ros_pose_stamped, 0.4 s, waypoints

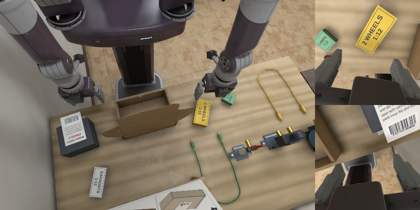R 312 -164 130, 0 0 -100, 0 -100 0, 94. L 336 290 126, 0 0 -100, 0 -100 0, 94. Base. Camera 593 51 729, -36 6 -93, 11 99 2
right_pose: {position: {x: 0.3124, y: -0.1636, z: 0.1303}, orientation: {x: -1.000, y: 0.000, z: 0.002, w: 0.001}}
right_gripper: {position: 0.0940}
left_pose: {position: {x: 0.3358, y: 0.2901, z: 0.1256}, orientation: {x: -1.000, y: 0.000, z: 0.002, w: 0.001}}
left_gripper: {position: 0.0940}
base: {forward: 0.0000, left: 0.0000, turn_left: 0.000}

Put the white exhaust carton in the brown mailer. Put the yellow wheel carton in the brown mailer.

right_pose: {position: {x: 0.3101, y: -0.1632, z: 0.1312}, orientation: {x: -1.000, y: 0.000, z: 0.001, w: 0.000}}
left_pose: {position: {x: 0.3333, y: 0.2907, z: 0.1261}, orientation: {x: -1.000, y: 0.000, z: 0.001, w: 0.000}}
base: {forward: 0.0362, left: -0.0152, turn_left: 0.001}
